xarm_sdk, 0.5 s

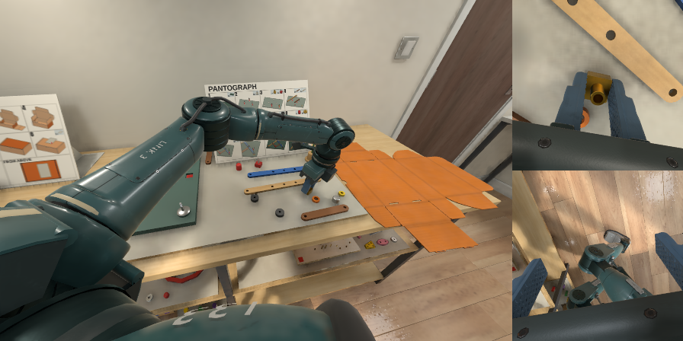R 248 -431 112, 0 0 -100, -84 -55 0, 110. L 546 39 32, 7 16 -98, 91 -42 0, 23. Base. Camera 108 34 426, 72 31 -63, 40 -92 0
right.set_servo_cartesian([247.6, -430.7, 111.9, -179.9, 0.1, -56.8])
right.set_gripper_position(850)
left.set_servo_cartesian([546.5, 38.6, 32.0, 179.9, -10.0, 65.2])
left.set_gripper_position(178)
base.move(0.0, 0.0, 0.0)

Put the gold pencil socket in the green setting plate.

right.set_servo_cartesian([247.4, -430.7, 112.1, -179.9, 0.1, -56.8])
left.set_servo_cartesian([541.6, 66.0, 56.5, 180.0, -10.0, 62.9])
left.set_gripper_position(99)
base.move(0.0, 0.1, 0.0)
